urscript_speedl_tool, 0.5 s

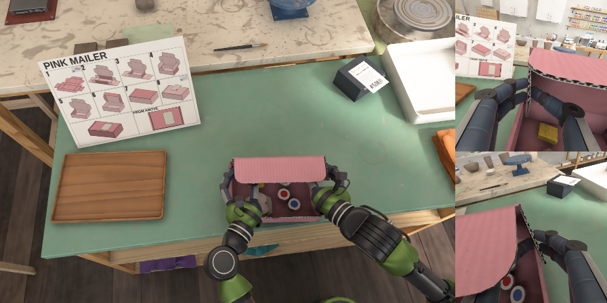R 228 802 331, 5 50 86, 100 5 -8, 0, tips 0 -3 142, 12 10 145, -12 16 145. L 3 803 322, -13 15 98, 99 -5 14, 0, tips 0 4 143, 12 -11 146, -12 -11 146. Base. Camera 1828, -3 90 44, 100 3 0

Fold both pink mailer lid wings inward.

speedl(in_tool([-0.068, 0.013, -0.008, 0.12, 0.49, -0.07]), a=5) # right
rq_move(255) # right
set_thumb([0.000, 0.000, 0.000]) # right
set_index([0.000, 0.000, 0.000]) # right
set_middle([0.000, 0.000, 0.000]) # right
speedl(in_tool([-0.061, -0.011, -0.031, -0.13, 0.44, 0.02]), a=5) # left
rq_move(255) # left
set_thumb([0.000, 0.000, 0.000]) # left
set_index([0.000, 0.000, 0.000]) # left
set_middle([0.000, 0.000, 0.000]) # left
set_base([0.000, 0.000, -0.002])
